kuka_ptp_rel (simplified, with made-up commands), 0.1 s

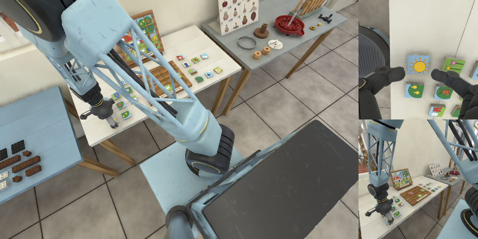R joints -38 32 -9 123 11 23 18, 536 267 38, 4 1 -100, 100 4 4, 47, tips 0 -36 158, 30 124 157, 0 34 160, -30 123 158. Torso joints 472. Camera -7 168 803, 38 -25 -89, -55 -84 0

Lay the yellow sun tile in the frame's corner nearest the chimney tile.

PTP_REL {A1 0.30, A2 0.81, A3 0.33, A4 -0.10, A5 0.20, A6 -0.70, A7 -0.20}
GRIP(47.4)
